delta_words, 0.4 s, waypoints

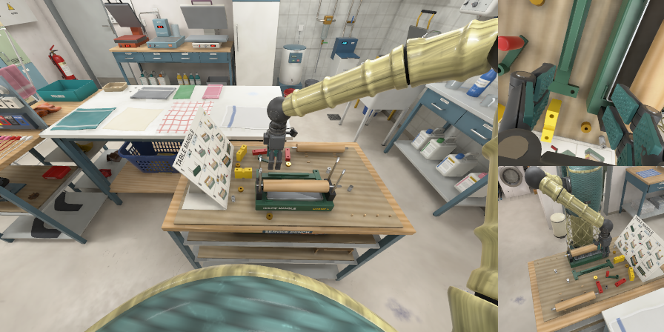R 105 526 559, 0 100 0, -1 0 -100, 70. Base. Camera 684, 0 71 70, 100 0 0

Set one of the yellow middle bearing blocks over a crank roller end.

R left 126 down 22 away 30 ccw 1 B500500500
